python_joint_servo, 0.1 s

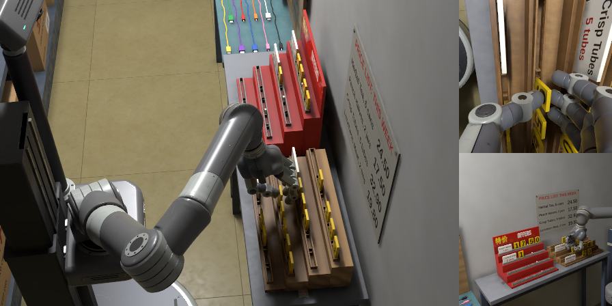R joints 71 63 114 124 -102 102 32, 513 15 82, 31 -1 -95, 95 -4 31, 5, tips 0 -1 170, 30 31 178, 0 28 179, -30 31 178. Torso joints 550. Camera 291 -1091 1448, 7 68 -73, 99 -12 -2
arm.servo_j([1.232, 1.102, 1.989, 2.170, -1.780, 1.773, 0.557])
arm.gripper.move(0.005)
arm.move_thumb(0.000, -0.001, 0.170)
arm.move_index(0.030, 0.031, 0.178)
arm.move_middle(0.000, 0.028, 0.179)
arm.move_ring(-0.030, 0.031, 0.178)
torso.move(0.550)

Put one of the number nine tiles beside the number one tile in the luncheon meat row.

arm.gripper.move(0.001)
arm.move_thumb(0.000, 0.001, 0.169)
arm.move_middle(0.000, 0.024, 0.180)
